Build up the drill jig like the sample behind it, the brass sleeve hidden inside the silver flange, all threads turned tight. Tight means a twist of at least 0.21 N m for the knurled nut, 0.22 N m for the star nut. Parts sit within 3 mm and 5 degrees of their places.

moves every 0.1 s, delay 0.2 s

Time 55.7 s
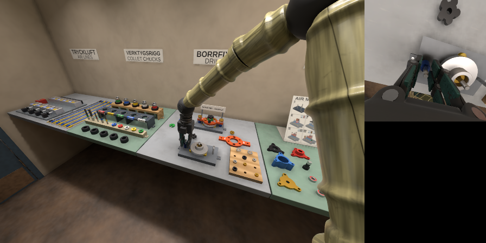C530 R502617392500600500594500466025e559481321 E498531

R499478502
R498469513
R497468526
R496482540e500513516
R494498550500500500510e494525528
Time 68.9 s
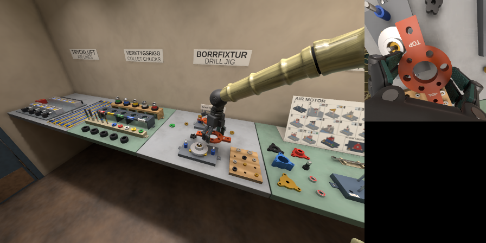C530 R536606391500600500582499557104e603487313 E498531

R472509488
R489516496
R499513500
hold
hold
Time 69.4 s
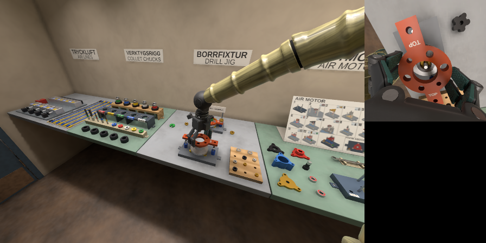C530 R521608385500600500582500558104e594485316 E498531

hold
R500503500
R500508500
R500509500
R500508500
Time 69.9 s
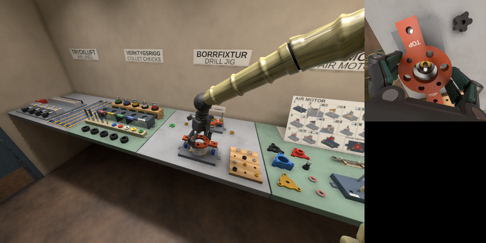C530 R521610385500600500582500557104e594486316 E498531

R500508499
R500509499
R500511500
R500512500
R500513500
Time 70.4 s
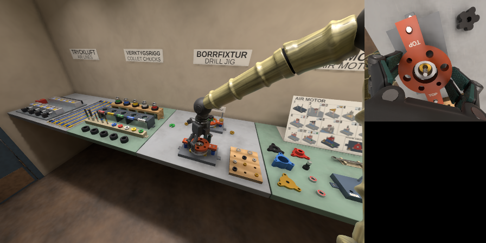C530 R521615385500600500582500557105e592487318 E498531

hold
hold
hold
R499499499500499500500
hold
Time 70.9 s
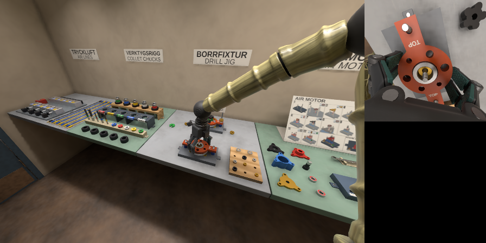C530 R521619385500600500582500557104e591488320 E498531

R500499499500500500510
R500499499500499500507
hold
hold
R499495500e503501499
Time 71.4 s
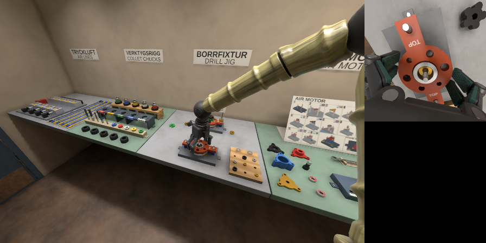C530 R521619385500600500582500558112e592488320 E498531

R499485500e505497494
R504472500500501500500e509492487
R511461500500503500500e514488479
R524464500500509500500e519489475
R539480500500517500500e522491475
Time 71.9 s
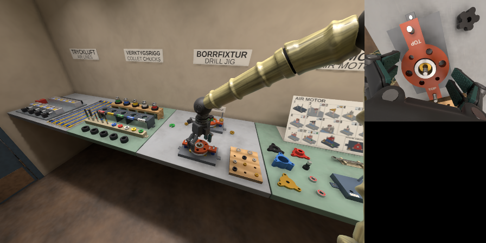C530 R522613385500600500582500558111e594487317 E498531

R550495500499524499460e521493477
R553501500499528499460e517493479
R553503500500530499460e514493479
R553503499500531499460e512493480
R553504499500530499470e510494482
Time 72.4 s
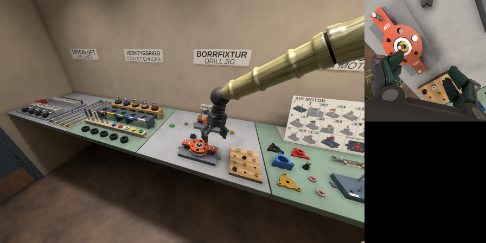C530 R543603385499600500596501527088e605482304 E498531

R553505500500529499500e509495484
R549512500500524499500
R542523500500517499500
R529529500500510499500
R513527500
